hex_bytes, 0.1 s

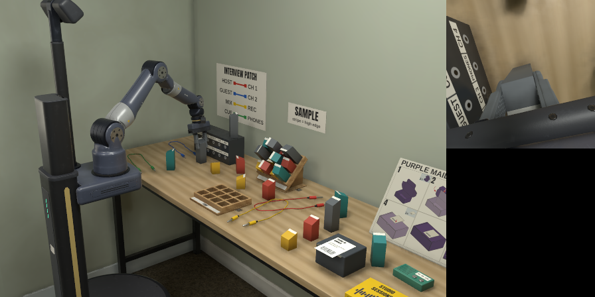R -115 791 2435, 13 98 -16, -78 0 -63, 40. Base. Camera 884, 0 31 95, 100 1 0

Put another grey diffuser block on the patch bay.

82081077180C8037BABA6800800800
